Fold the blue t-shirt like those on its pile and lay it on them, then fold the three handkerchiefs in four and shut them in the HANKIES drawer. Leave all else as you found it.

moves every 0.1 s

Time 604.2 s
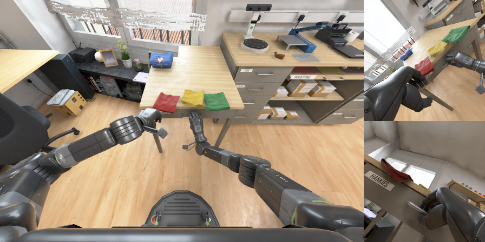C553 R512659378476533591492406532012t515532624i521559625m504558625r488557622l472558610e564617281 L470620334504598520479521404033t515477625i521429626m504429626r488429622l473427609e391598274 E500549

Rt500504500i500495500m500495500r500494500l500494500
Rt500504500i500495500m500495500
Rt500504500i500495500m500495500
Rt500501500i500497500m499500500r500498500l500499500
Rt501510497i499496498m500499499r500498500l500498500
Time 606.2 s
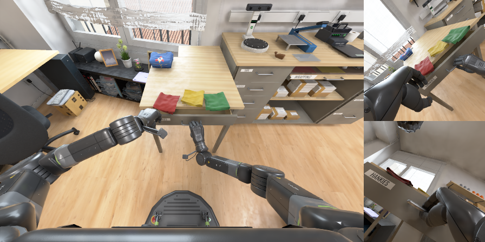C553 R512660363476533591491406532000t515540623i518550624m505544622r488547622l472548609e575620272 L470620334504598520479521404033t515477625i521429626m504429626r488429622l473427609e390598273 E500549

R500496476e513501491
R500496474
R499496473i499484492
R499496471
R499496470
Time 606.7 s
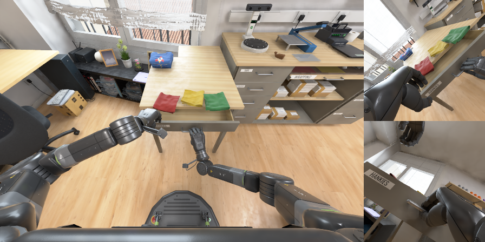C553 R512660350476533591492406532000t516540623i520550624m505544622r488547622l472548609e581622266 L470620334504598520479521404033t515477625i521429626m504429626r487429622l473427609e390598273 E500549

R499496468
R499496467
R499496465
R499496466
R499496470
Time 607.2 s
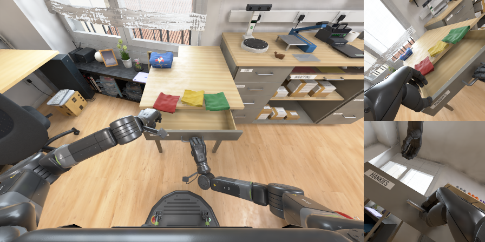C553 R512660334476533591492406532000t516540623i520550624m505544622r488547622l472548609e586623258 L470620334504598520479520404033t515477625i521429626m504429626r488429622l473427609e390598274 E500549

R499496476
R499496486i499484492l502499500
R499496494
hold
hold
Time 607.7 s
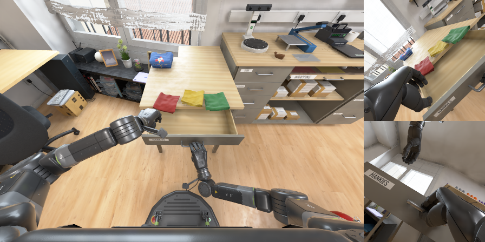C553 R512660328476533591492405531000t516540623i521549624m505544622r488547622l473548609e587624255 L470620334504598520479520404033t515477625i521429626m504429626r487429622l473427609e390598274 E500549

R499496494t503529486
R499497490t503526488i498486493m499499499
R499497485t502524490i498487494m499500500
R499497483t502522491i498488494
R499498481t502521492m500501501
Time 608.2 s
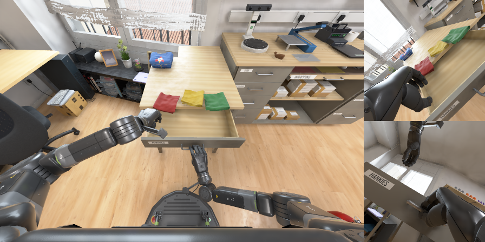C553 R512660323476532591492405531000t516539624i521549624m504544622r488547622l474548609e588624253 L470620334504598520479521404033t515477625i521429626m504429626r487429622l473427609e390598274 E500549

R499498481t502521492i498489495
R500499481t503520492i501491496
R500499481e504499495
R500499481i498490495m500501500l501500500
R500499481t502519493i498489495
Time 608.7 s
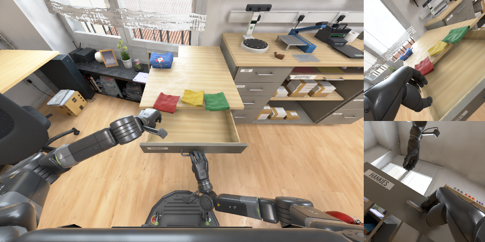C553 R512660315476532591492405531000t516539624i520549624m504545623r488547622l474548609e590624250 L470620334504598520479521404033t515477625i521429626m504429626r487429622l473427609e390598274 E500549

R500499481
R500499481t503518493i500491496
R500500484i499490495
R500500487
hold
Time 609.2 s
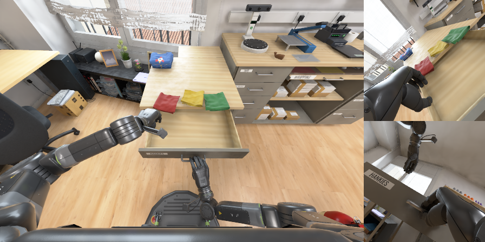C553 R512660308476532591492405531000t517540624i521550624m504546623r488547622l474549609e591625246 L470620334504598520479521404033t515477625i521429626m504429626r487429622l473427609e390598274 E500549

R500499496
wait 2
R500500497t503513495i499491496
R501500496t501505499i499497499
Rt500499500i500501500r500501500l500501500
Rt500499500i500501500m500502500r500502500
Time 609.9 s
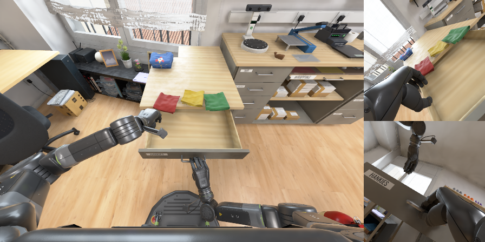C553 R512660307475532591492405531000t517538624i521551625m504546623r488547622l474549609e591625246 L470620334504598520479521404033t515477625i521429626m504429626r487429622l473427609e390598274 E500549

Rt500499499i500502499m500503500r500503500l499502500
Rt500499499m500504500r500503500l500502500
Rt500495500i500506500m500508501r500507500l500507500
Rt499487500i500514500m500513501r500517500l500519500
Rt499484500i500521500m500518502r500516500l498521500
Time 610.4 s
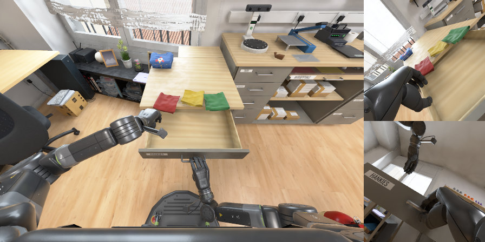C553 R512660306475532591492405531009t516532624i521558624m504554623r488556622l474557610e591625246 L470620334504598520479521404033t515477625i521429626m504429626r487429622l473427609e390598274 E500549

Rt499490500i500514501m500515502r500511499l498514500
R500500500i500506501m500511502r500509500l499508499
hold
hold
Rr500501500
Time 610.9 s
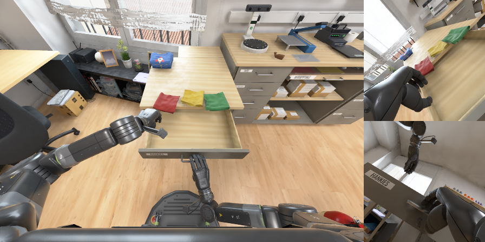C553 R512660306476533591492405532034t515522624i521571625m504571626r488572622l472574609e591625246 L470620334504598520479521404033t515477625i521429626m504429626r487429622l473427609e390598274 E500549

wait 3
R500500501
hold
R500499501
hold
hold
R501499495499500500500m500501500
R501499488498499499500t500499500i500501500r500501500l500501500
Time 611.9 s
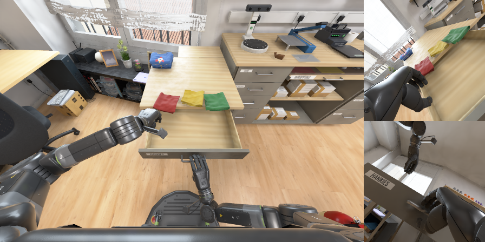C553 R512660305475534591491406532034t515522624i521571625m504571626r488572622l472574609e591625245 L470620334504598520479521404033t515477625i521429626m504429626r487429622l473427609e390598274 E500549

R503498483497499499500m500501500
R504496481497498499500i500502500m500502500r500502500
R505495483496498499500
R506494487496498499500t500498500i500502500m500502500r500502500l500502500
R508490494494499498500
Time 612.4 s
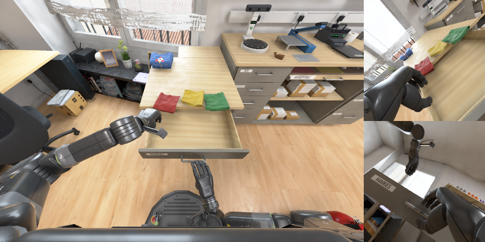C553 R515658297474540588488409539038t515520624i521574625m504574626r488574622l472576609e597622241 L470620334504598520479521404033t515477625i521429626m504429626r487429622l473427609e390598274 E500549

R510486499492499498500t500498500i500502500m500502500r500502500l500502500
R513478503491500497500
R516471505490500497500t500498500i500502500m500502500r500502500l500502500
R518466505490500497500e530474503
R520464506490500497500t500497500i500502500m500502499r500502500l500502500 L500500501t500501500m500499500r500499500l500499500
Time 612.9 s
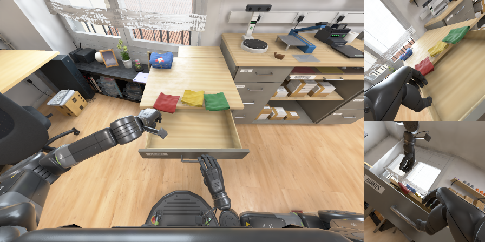C553 R523645298476557579483418554043t515518624i521576625m504576626r488577622l472578609e611612241 L470620334504598520479521404033t515477625i521429626m504429626r487429622l473427609e390598274 E500549

R520467507489500497500 L499501505502500500500
R520471509490500497500t500498500i500502500m500502500r500502500l500502500 L499502510505500499500t500502500i500499500r500498500l500498500
R520477512493501498500 L498505515507500498500t500502500i500498500m500498500l500498500
R521482516496502499500t500498500m500502500r500502500l500502500 L497507519508500498500
R522486523498502499500m500501500 L497507521509500498500t500502500i500497500m500497500r500498500l500498500
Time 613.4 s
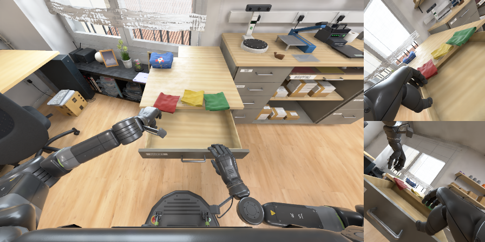C553 R534633304480568570481427565048t515515624i521578625m504579625r488579622l472581609e623597242 L469622342506595530479531407038t515479625i521427626m504427626r487426622l472424609e390599272 E500549

R523488530498503500500t500498500i500502500m500501500r500502500l500502500 L498507520510501498500i500499500m500499500
R524488537498503500500m500501500r500501500 L498508519510500497500t500503500i500497500m500498500r500497500l500497500
R524489542498503499500t500498500m500502500r500502500l500502500 L498508519510500497500t500502500i500499500r500499500l500499500
R522491544r500501500e506482514 L498508518509500497500t500503500i500497500m500497500r500497500l500497500
R519493545499502499500t500498500i500502500r500502500 L498508517509500498500t500501500i500499500m500499500r500499500l500499500
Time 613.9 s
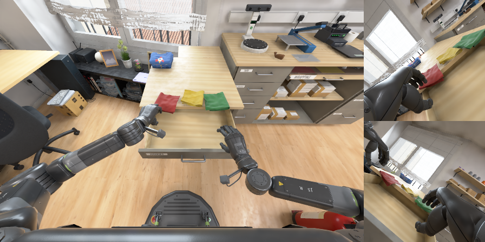C553 R546628325483571569483429568052t515513624i521580625m504581625r488581622l473583609e628586247 L468626352510588546481547414044t515483625i521424626m504423626r487423622l472421609e390603268 E500549

R516494544498503500500m500501500r500501500l500501500 L499509517510500498500t500503500i500497500m500497500r500497500l500497500
R512496542499503500500m500501500r500501500 L499509516510500498500t500502500i500499500m500499500r500499500l500499500
R509500542500503500500 L499509515510500497500t500504500i500497500m500497500r500497500l500497500
R508505543501502500500t500499500i500501500m500501500r500501500l500501500 L499509514510500497500t500501500i499499500m500499500r500499500l500499500e507511493
R507508544502502500500e488510520 L499510513509500498500t500503500i499497500m500497500r500497500l500497500e509511493
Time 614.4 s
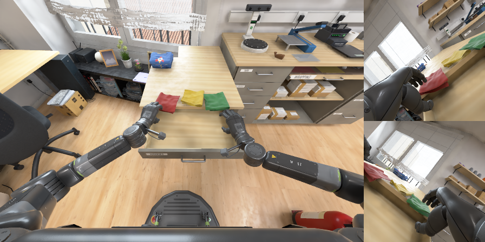C553 R552629348486571569486430570055t515512624i521582625m504582625r487582622l472585609e626587255 L468631361514578561483563424050t515486625i521421626m504421626r487421622l472418610e394609264 E500549

R506510544502502500500t500498500m500501500r500501500l500501500e486512521 L499509513508500498500t500501500l500499500
R505512542502502500500m500501500r500501500e484514520 L500510513507500498500t500503500i500497500r500497500l500498500
R504514538502502500500i500501500m500501500r500501500l500501500e483515518 L500510512505500499500m500498500
R502513530503502500500e484514514 L501509511504500499500l500498500
R500513521 L502509511504500499500t501502500i500499500r500499500
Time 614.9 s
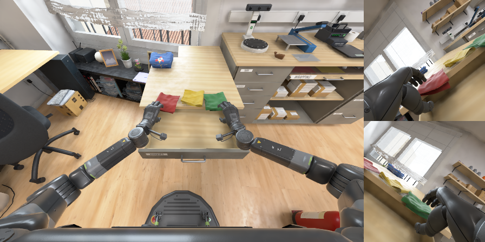C553 R554636368488569572489427568057t515510624i522583625m504583625r487583622l472586609e617594265 L468636368516571568484570431055t514488625i521418626m504418626r487418622l472415610e400615262 E500549

R499512515502501500500 L502510510504500499500
R499512512 L502510510504500499500m500499500r500499500l500499500
R499510507 L502508508503500499500
R500507503501500500500 L502506505503500500500
R499503500 L500503502
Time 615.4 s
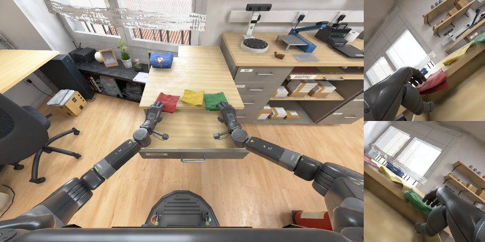C553 R554641373488567573489426566058t515510624i522583625m504583625r487583622l472586609e612599267 L470641372517567572484574435057t515490625i521418626m504417626r487417622l472414609e408620261 E500549

hold
R500499499
hold
R500499500m500501500r500501500 L500499500t500502500i500498500m500498500r500498500l501498500
R499498504501500500500 L501501503
R498498509t500499500i499501500l500501500 L502503508t500502500i500497500m500497500r500497500
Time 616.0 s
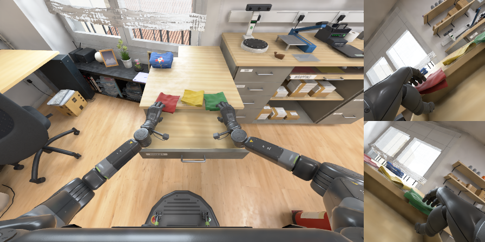C553 R554641374488566574489425566058t515510624i522583625m504584625r487584622l472586609e612599268 L470642373516567572484574435060t515491625i521416626m504415626r487415622l473412609e409621261 E500549

R498498514502500500500 L503504513t500504500i500496500m500496500r500496500l500497499
R497498517503500501500 L503504516t500503500l500498499
R497499516503500501500 L502502518t500503500l500498499
R497498515e491501510 L502500518l500499500
R498498513502500500500e492500510 L502498518l500501501
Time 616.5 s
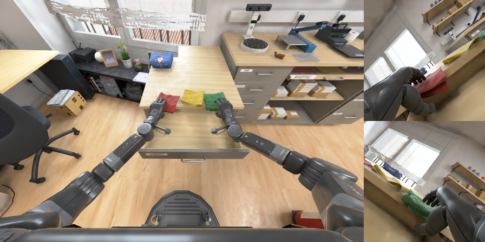C553 R553641383488564576490423563059t515510624i521584625m504584625r487584622l472587609e607602272 L472644382517567572484574435067t515494625i521412626m504412626r487412622l473409609e415621266 E500549

R498498511502500500500 L502498517i500499500r500499500l500501501
R498499507502500500500 L501498514l500499500
R499498505t500501500r500499500l500498500 L500498510t500498500m500502500r500502500l500501500
R500498501t501506500i500497500m500499500 L500498504i500499500m500501500e501498505
R500497499t500503500i500498500m500498500r500498500l500497500 L500497498501500499500t500492500i500502500m500502499r500505500l500504500e498499501
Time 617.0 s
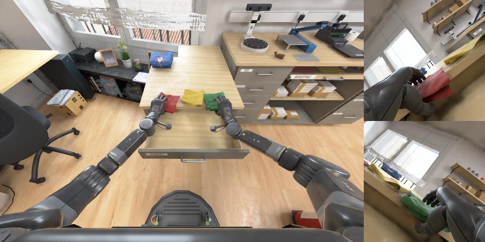C553 R552640386488562578490421561056t515512624i521583625m504583625r487584622l473585609e604602274 L472643388517567573485574435066t515493625i521411626m504413626r487413622l473411609e419620271 E500549

R500497498t500504500m500499500r500497500l500497500 L499496495t500497500m500504500l500503500e498501497
R500497497t500509500i500495500m500497500r500495500l500496500 L498496495t500496500i500505500m500505500r500505500l500505500e499502495
R500497497t500502500i500496500m500496500 L499496495501500500500t500498500i500502499m500505500e499502495
R500496497t500504500m500498500r500495500l500496500 L499497494502500500500t500497500i500504500m500505500r500505500l500505500e498502495
R500496497t500499500i500498500m500498500r500498500 L499497493t500496500i500503500m500504500
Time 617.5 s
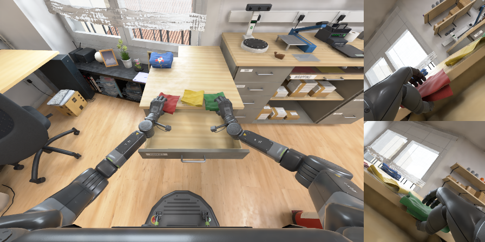C553 R553639385488562578490421561046t515518624i520578625m504580625r487578622l473580609e605602274 L472642386517565574485576437054t515487625i521416626m504420625r487420622l473418609e418621269 E500549

R500496497t500503500i501495500m500495500r500496500l500495500 L499496493501500499500i500505500m500505500r500505500l500505500
R499496497t500502500 L499495494501500499500t500496500i500504500m500505500r500504500
R499496497t500504500i500495500m500495500r500495500l500496500 L499496494502500500500t500496500i500505500m500505500r500505500l500505500
R500495497t500500501i500499500m500498500r500496500l500497500 L499495494t500496500i500505500m500505500r500505500l500504500
R500495497t500504500i500497500r500495500l500495500 L499495495t500496500i500505500m500505500r500506500l500505500
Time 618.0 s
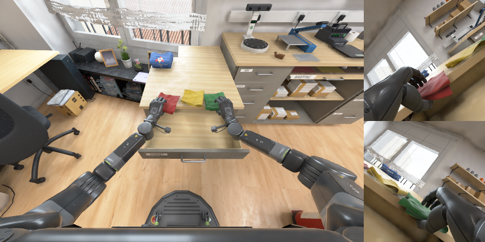C553 R553638384488562578490421561038t515520625i521573625m504574625r488572622l473574609e606601273 L471640383517563575485577438041t515482625i521424626m504427625r487427622l473425609e417621266 E500549

R500495497t500501500m500498500r500498500l500498500 L499494496501500499500t500496500i500506500m500505500r500505500l500504500
R500495498t500505500i500495500m500495500r500495500l500495500 L500494496t500495500i500506500m500505500r500506500l500505500
R500494498t500505500i500495500 L499493497502500500500t500495500i500506500m500505500l500505500
R500494498i500495500m500495500r500495500l500495500 L498493498t500495500i500506500m500505500r500506500l500505500
R500495499t500505500i500495500m500495500r500496500l500496500 L499493499t500495500i500506500m500504500l500504500
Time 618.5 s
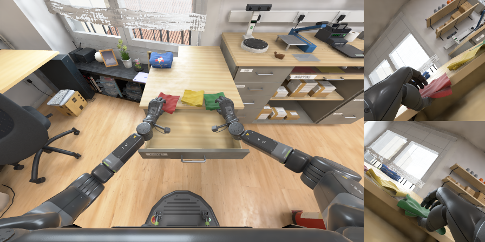C553 R553636383488562578490421561026t515526625i521566625m504568625r488566622l473568609e608600272 L471637382518562577486579440027t516475625i521433626m504435625r487435622l472432609e416622265 E500549

R500496500t500505500i500495500m500495500r500495500l500495500 L499493500t499495500i500506500m500505500r500505500l500505500
R499496501t500505500i500495500m500495500r500496500l500496500 L499493500t499494500i500506500m500504500l500504500
Rt500505500i500495500m500495500r500495500l500496500 L499495499t500494500i500506500m500505500r500505500l500505500
Rt500505500i500495500m500495500r500496500l500496500 Lt500494500i500506500m500504500l500504500
R500500498499500500500t500505500i500495500m500495500r500495500l500496500 L499499499499500500500t500494500i500507500m500505500r500506500l500505500
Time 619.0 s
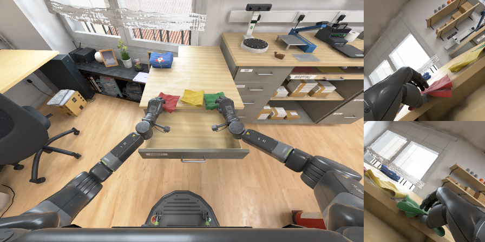C553 R553635383488562578490421561011t515534625i521559626m504560625r488559622l473561609e608600273 L471635382517562577486579440010t515467625i521442626m504441626r487441622l472439609e414620266 E500549

R500502498t500505500i500494500m500495500r500495500l500496500 L499501499t500494500i500507500m500506500r500506500l500505500
R500502498t500505500i500494500m500495500r500495500l500496500 L499501499499500500500t500494500i500507500m500506500r500506500l500505500
Rt500505500i500494500m500495500r500495500l500496500 L500501498t500494500i500507499m500506500r500506499l500505500
Rt500505500i500494499m500495500r500494500l500496500 Lt500494499i500507498m500506499r500506499l500505500
Rt500506500i500493498m500495500r500494500l500496500 Lt500492499m500507499r500505500l500505500
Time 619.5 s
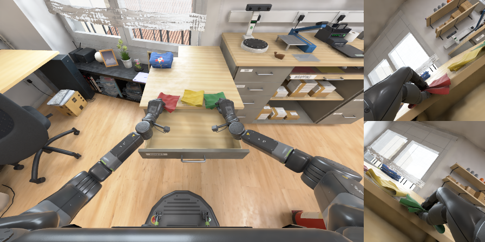C553 R553636383488563577490422562001t515538625i522553626m504554626r487551622l473555609e608600272 L471636382517563576486578439000t515463626i521448626m504448627r487451621l472447609e413620266 E500549

Rt500505500m500494500r500495500l500496500 Lt500491497m500503498l501505500
R500500500t500503499i499496499m500493499l500496500 Lt501483494i499509497m500505497
Rt500508497i499495498m500496498l500495500 Lt502475491i499514495m501507496
Rt501517494i498490496m500494496 Lt502474490i498515494m501508496l500501500
Rt502524491i498486495m501494496
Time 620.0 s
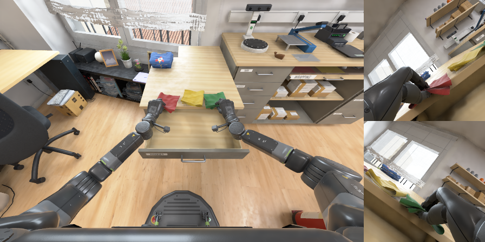C553 R553636383488563577490422562000t515538626i521553626m504553627r487547622l473549609e608600273 L471636382517563576486578439000t515462626i521448626m505448627r487453622l473451609e413620266 E500549

Rt502527490i498485494m501492496 Lt502474490
hold
hold
Rt502522493i499489496m500493497
R499498500500500500500t501515495i500491497m500494497
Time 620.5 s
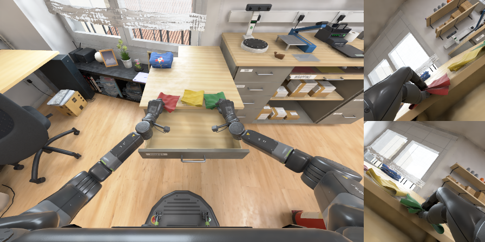C553 R553636383488563577490422562000t515539626i521553626m504553627r487547622l473549609e608600272 L471636382517563576486578439000t514462626i518448626m505448626r487453622l472451609e413620266 E500549

Rt501513496i500492497m500495497
hold
hold
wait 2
R500499497499500499500 L500499497499499500500
R500500493497500499500 L501499494498499500500
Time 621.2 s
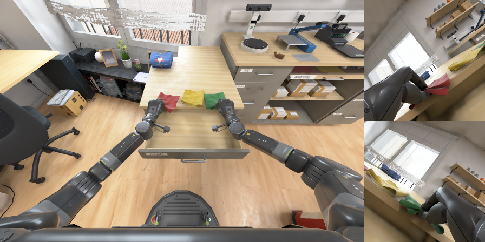C553 R553636382488563576490423563000t515537626i521551626m504553626r487547622l473549609e608600272 L471636381517563575486577438000t514462626i518448626m505448626r487453622l472451609e413620266 E500549

R501499490496500500500t501515496i499493498 L502499490497498501500
R501499487496500500500t501516495m500495498 L503500488495498501500
R501500486495500499500t501518494i499492497 L503500487495498501500
R501501487495500499500t501516495 L503501488495497501500
R501502488495500499500i499491497 L503503488494497501500
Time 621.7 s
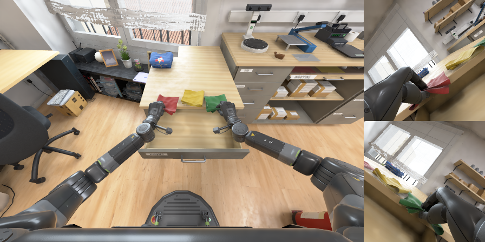C553 R554637376489569571489428569000t515538626i521552626m503553627r487547622l473549609e612597270 L472637376513569571488572432000t514462626i518448626m505448626r487453622l472451609e410618266 E500549

R500504488494501499500 L503504489494497501500
R500507488493501499500 L503507489493497501500e497497503
R499510488493500499500 L504510488493497501500
R500511489493501498500 L502511489493497501500
R500511489493501498500e503494502 L503512489493497501500
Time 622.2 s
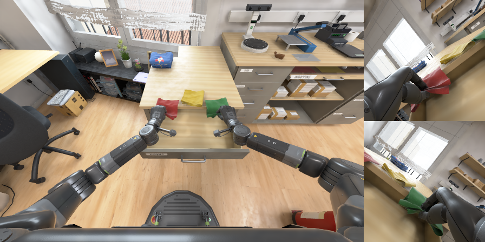C553 R554642370491578562489437577000t515538626i521552626m503553627r487547622l473549609e614594269 L474642370508578562490563423000t514462626i518448626m505448626r487453622l472451609e409618267 E500549

R500511489494500499500e503494502 L502511489494497501500
R500511489494500500500e502496500 L502512489494497500500
R499511489494500499500 L502512489494497500500
R499511489494500499500 L502512489494497501500
R500511488494500499500 L501511488494498501500
